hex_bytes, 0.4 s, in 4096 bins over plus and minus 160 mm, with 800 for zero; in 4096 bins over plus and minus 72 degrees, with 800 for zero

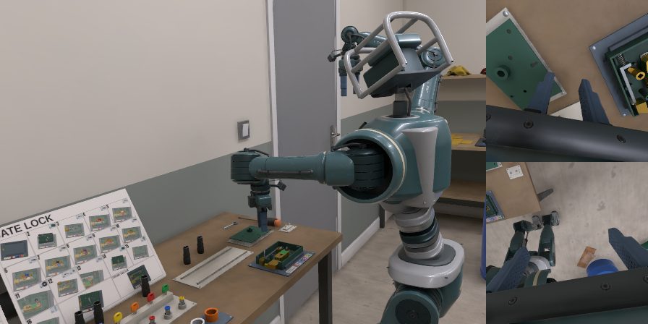R 403 91 1601, 0 100 0, 58 0 81, 110. L 41 530 1392, 1 100 0, 20 -1 -98, 36. Base. Camera 595, -1 21 98, 100 5 0

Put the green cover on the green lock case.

8008008008008008000006CB441859806808BD5AD3800800800
